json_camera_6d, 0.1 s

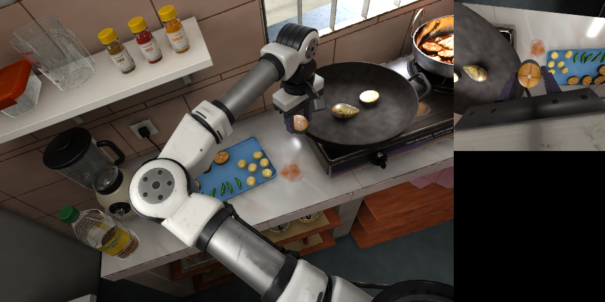R 186 -73 660, 24 58 78, -82 55 -16, 46. Base. Camera 1382, -24 -58 -78
{"arm": {"position": [0.186, -0.073, 0.660], "rotation": [0.516, 0.604, -0.607, -0.822, 0.547, -0.155], "gripper": 0.046}, "base": [0.000, 0.000, 0.000]}

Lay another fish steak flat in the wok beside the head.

{"arm": {"position": [0.222, -0.116, 0.671], "rotation": [0.464, 0.636, -0.617, -0.853, 0.508, -0.118], "gripper": 0.044}, "base": [0.000, 0.000, 0.000]}
